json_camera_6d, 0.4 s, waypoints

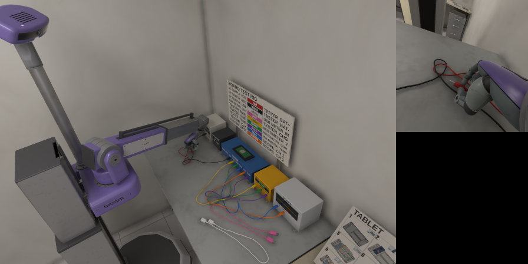R -44 134 1710, 15 94 31, -98 17 -4, 0, tips 18 37 105, 20 55 103, 7 33 70, -8 28 65, -17 31 56. Base. Camera 1098, -12 -81 -57
{"arm": {"position": [-0.044, 0.134, 1.710], "rotation": [0.089, 0.296, -0.951, -0.985, 0.170, -0.039], "gripper": 0.000, "thumb": [0.018, 0.037, 0.105], "index": [0.020, 0.055, 0.103], "middle": [0.007, 0.033, 0.070], "ring": [-0.008, 0.028, 0.065], "little": [-0.017, 0.031, 0.056]}, "base": [0.000, 0.000, 0.000]}

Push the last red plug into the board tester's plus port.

{"arm": {"position": [-0.045, 0.123, 1.701], "rotation": [0.089, 0.295, -0.951, -0.985, 0.170, -0.039], "gripper": 0.001, "thumb": [0.020, 0.058, 0.089], "index": [0.023, 0.036, 0.087], "middle": [0.007, 0.033, 0.070], "ring": [-0.009, 0.028, 0.063], "little": [-0.017, 0.031, 0.057]}, "base": [0.000, 0.000, 0.000]}
